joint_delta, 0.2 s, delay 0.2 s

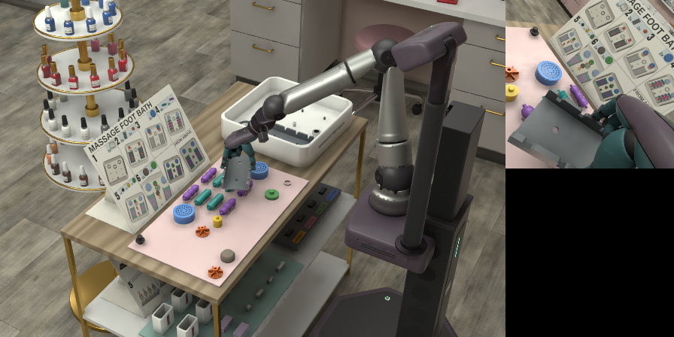R joints 43 24 69 109 -39 28 22, 516 153 123, 0 0 -100, 91 42 0, 55, tips 15 -1 125, 15 93 127, 6 45 62, -10 43 56, -22 41 51. Torso joints 549. Base. Camera -449 1700 1474, 41 -69 -60, -86 -51 0

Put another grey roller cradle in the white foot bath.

R586398447541547487589485t501523500i500486502m500500500r500500500l501499501 B500500500
